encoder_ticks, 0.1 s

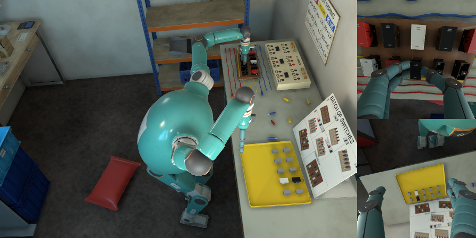R joints 8 139 67 105 -35 104 152, 320 -190 1153, 0 0 -100, 0 100 0, 126, tips 0 -75 146, 12 74 147, -12 74 147. L joints 143 133 -117 87 -88 90 -101, 309 678 870, 0 4 -100, 11 -99 -4, 17, tips 0 15 144, 12 -18 146, -12 -18 146. Torso joints 367. Base. Camera 315 -1017 2188, -20 64 -74, 98 17 -12
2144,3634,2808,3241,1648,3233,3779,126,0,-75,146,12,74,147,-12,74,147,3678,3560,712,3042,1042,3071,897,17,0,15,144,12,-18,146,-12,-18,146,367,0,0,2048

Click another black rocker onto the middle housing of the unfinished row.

2144,3635,2808,3241,1648,3233,3779,126,0,-75,146,12,74,147,-12,74,147,3682,3559,718,3039,1040,3081,896,2,0,-12,128,12,6,135,-12,6,135,368,0,0,2048
